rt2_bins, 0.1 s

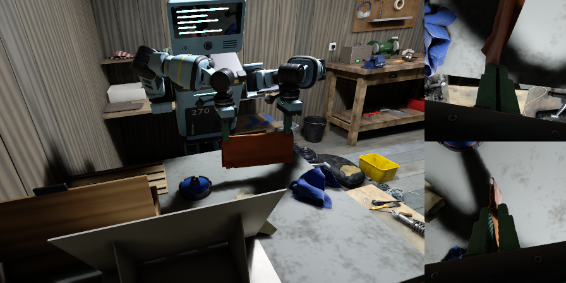R 536 -26 185, 0 0 -100, -100 1 0, 9. L 550 212 183, -1 0 -100, -100 4 1, 2. Base. Camera 1360 -221 558, -90 16 -42, 20 98 -7

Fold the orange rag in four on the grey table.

0 128 128 128 128 128 128 244 128 128 128 128 128 128 252 128 128 128
